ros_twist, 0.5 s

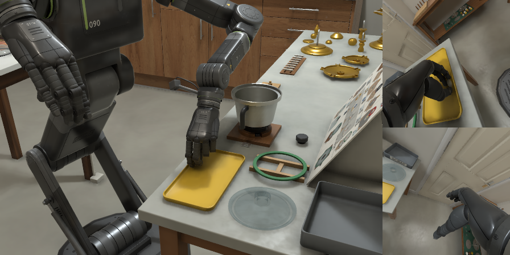R 424 -379 320, 0 0 -100, 100 0 0, 96, tips 15 -12 123, 21 106 124, 4 106 125, -13 107 122, -28 104 102. L 390 -3 19, 0 0 -100, -40 92 0, 14, tips 14 -30 124, 24 -66 125, 6 -52 124, -9 -40 60, -21 -39 54. Base. Camera 991 -700 584, -59 67 -46, 76 65 -3

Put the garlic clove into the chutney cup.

right_twist: {linear: {x: 0.000, y: 0.000, z: 0.000}, angular: {x: 0.00, y: 0.00, z: 0.00}}
right_gripper: {position: 0.096}
right_thumb: {thumb_x: 0.000, thumb_y: 0.000, thumb_z: 0.000}
right_index: {index_x: 0.000, index_y: 0.000, index_z: 0.000}
right_middle: {middle_x: 0.000, middle_y: 0.000, middle_z: 0.000}
right_ring: {ring_x: 0.000, ring_y: 0.000, ring_z: 0.000}
right_little: {little_x: 0.000, little_y: 0.000, little_z: 0.000}
left_twist: {linear: {x: 0.000, y: 0.000, z: 0.000}, angular: {x: 0.00, y: 0.00, z: 0.00}}
left_gripper: {position: 0.042}
left_thumb: {thumb_x: 0.001, thumb_y: 0.018, thumb_z: 0.000}
left_index: {index_x: 0.000, index_y: -0.022, index_z: -0.001}
left_middle: {middle_x: 0.000, middle_y: -0.034, middle_z: 0.002}
left_ring: {ring_x: 0.000, ring_y: 0.000, ring_z: 0.007}
left_little: {little_x: 0.000, little_y: 0.000, little_z: 0.007}
cmd_vel: {linear: {x: 0.000, y: 0.000}, angular: {z: 0.000}}
